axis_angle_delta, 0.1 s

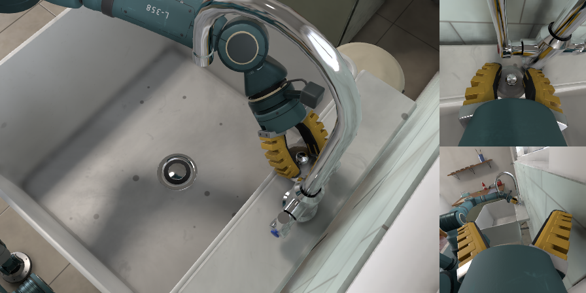R 460 -89 657, 2 100 -7, 99 -3 -11, 87. L 446 654 338, 79 -18 -59, -22 -98 0, 38. Camera 509 352 975, -25 33 -91, 77 64 3

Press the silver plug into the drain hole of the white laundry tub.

right position: 0.0 0.0 0.0
left position: 0.2 0.0 -0.1; gripper: 1.0
